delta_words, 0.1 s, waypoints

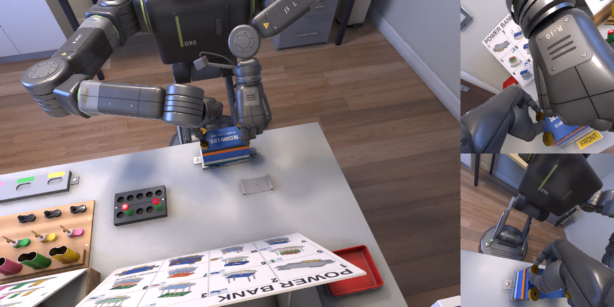R -91 568 476, 0 100 0, 19 0 98, 6, tips 15 32 124, 16 62 125, 6 45 63, -10 43 56, -22 42 51. L 20 568 455, 0 100 0, -15 0 99, 7, tips 15 -31 124, 16 -61 125, 7 -45 62, -10 -43 56, -22 -41 51. Base. Camera 669, -3 82 58, 100 3 0

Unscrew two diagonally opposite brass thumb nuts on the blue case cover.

R right 0 ccw 10 close 6t501517494i501485494m500500500r500500500l500500500 L left 1 ccw 10 close 7t504484495i502515495m500500501r500500500l500500500 B500500500
